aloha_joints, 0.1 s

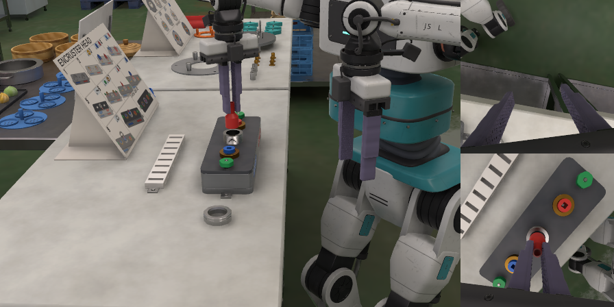R joints 108 53 -95 125 -76 91 -9, 358 -201 146, 0 0 -100, -98 18 0, 14. L joints 113 57 -99 115 105 -94 -143, 401 250 173, 1 0 -100, 35 94 0, 80. Torso joints 358. Base. Camera 1121 940 633, -50 -76 -41, -82 57 -4
[1.979, 0.996, -1.728, 2.003, 1.841, -1.646, -2.499, 0.62, 1.883, 0.931, -1.664, 2.175, -1.330, 1.596, -0.150, 0.11, 0.358, 0.000, 0.000, 0.000]

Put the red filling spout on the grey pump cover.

[1.979, 0.996, -1.728, 2.003, 1.841, -1.646, -2.499, 0.62, 1.872, 0.932, -1.669, 2.179, -1.343, 1.588, -0.149, 0.06, 0.358, 0.000, 0.000, 0.000]
